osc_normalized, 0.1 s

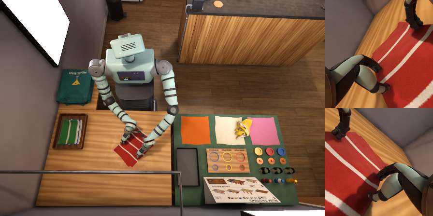R 466 -76 23, 0 0 -100, 72 -69 0, 44, tips 12 11 104, 18 68 105, 3 68 105. L 577 43 22, 0 1 -100, -72 70 0, 44, tips 13 -11 104, 18 -68 105, 3 -68 105. Base. Camera 769 144 1495, -37 6 -93, 4 100 4

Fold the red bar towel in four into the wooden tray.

[-0.002, 0.005, -0.020, 0.000, 0.000, 0.000, -0.11, 0.000, 0.000, 0.000, 0.000, 0.000, 0.000, 0.000, 0.000, 0.000, -0.004, 0.003, -0.016, 0.000, 0.000, 0.000, -0.10, 0.000, 0.000, 0.000, 0.000, 0.000, 0.000, 0.000, 0.000, 0.000, 0.000, 0.000, 0.000]
